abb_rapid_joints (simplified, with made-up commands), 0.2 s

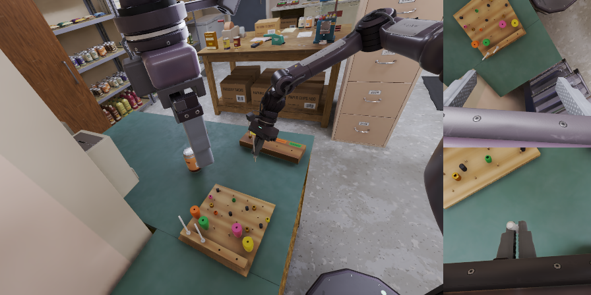R joints 90 68 -113 93 -41 14 -119, 533 -301 119, 27 42 -87, 84 -54 0, 4. L joints 159 1 -146 82 -53 75 -155, 504 86 513, 0 0 -100, -71 71 0, 110. Torso joints 832. Base. Camera 348 277 677, 38 -66 -64, -91 -37 -17
T_ROB_R: MoveAbsJ [89.5,68.1,-112.9,93.3,-40.9,13.8,-119.3], v10, fine, tool0;
T_ROB_R: g_MoveTo 3.8;
T_ROB_L: MoveAbsJ [159.4,0.8,-146.4,82.1,-52.5,75.1,-154.8], v10, fine, tool0;
T_ROB_L: g_MoveTo 110.0;
Set_torso [831.9];
Set_base [0.0,0.0,0.0];

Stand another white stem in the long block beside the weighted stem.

T_ROB_R: MoveAbsJ [91.5,70.7,-116.2,87.8,-41.3,19.6,-125.3], v300, fine, tool0;
T_ROB_R: g_MoveTo 0.0;
